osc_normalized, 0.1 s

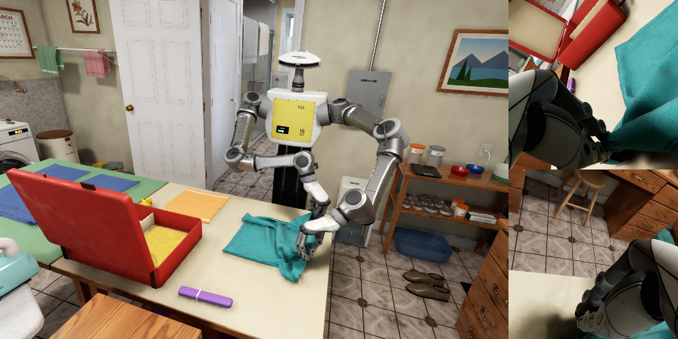R 534 202 906, -7 -12 -99, 51 85 -14, 0, tips 17 41 135, 25 54 135, 9 53 137, -11 47 60. L 786 200 906, 28 -9 -96, -26 95 -16, 0, tips 17 -41 135, 28 -55 136, 6 -56 137, -11 -51 131. Base. Camera 1495 225 1497, -88 -27 -40, -31 95 4

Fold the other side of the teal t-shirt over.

[0.001, 0.034, -0.026, -0.008, 0.002, -0.014, 1.00, 0.000, 0.000, 0.000, 0.000, 0.000, 0.000, 0.000, 0.000, 0.000, 0.000, 0.000, 0.000, 0.001, 0.026, -0.003, 0.000, 0.000, 0.000, 1.00, 0.000, -0.001, -0.006, 0.000, 0.000, 0.000, 0.000, 0.000, 0.000, 0.000, 0.000, 0.000, 0.000, 0.000, 0.000]
